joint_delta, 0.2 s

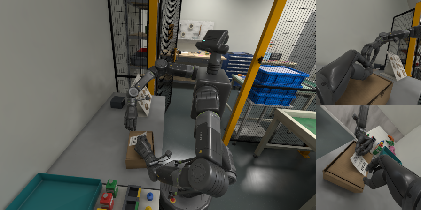R joints 97 -5 -120 68 -26 39 109, 405 187 941, -4 9 -100, -33 94 10, 22, tips 15 30 124, 21 65 125, 4 68 125, -12 67 122, -28 69 109. L joints -16 72 -36 105 37 53 55, 315 243 924, 31 -91 -26, -75 -7 -66, 0, tips 15 -40 124, 24 -49 125, 7 -52 125, -10 -43 56, -22 -42 51. Torso joints 340. Base. Camera 102 849 1523, 20 -85 -49, -96 -26 5

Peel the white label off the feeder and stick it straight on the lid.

R464443522450415502575495t500505499i500496499m500498500r500500500l500500500 L501498499499498500500500t502486495i497506498m499505498r500500500l501501501 B500500500
